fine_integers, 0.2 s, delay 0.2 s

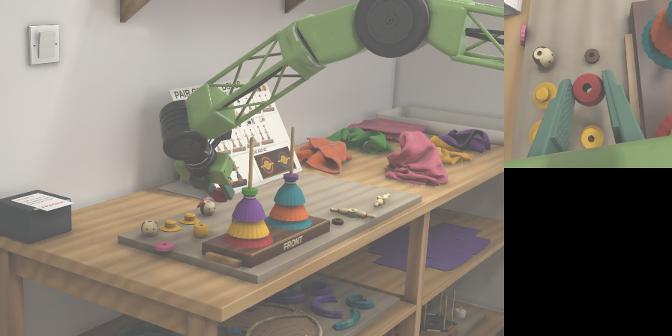R 1141 83 898, 12 -70 -70, -98 -18 1, 32. Camera 95 1469 1389, 56 -80 -24, -81 -58 3
114129,8272,89839,19303,-16035,8001,3153

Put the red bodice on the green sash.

111467,10920,99059,19427,-15694,7972,2559
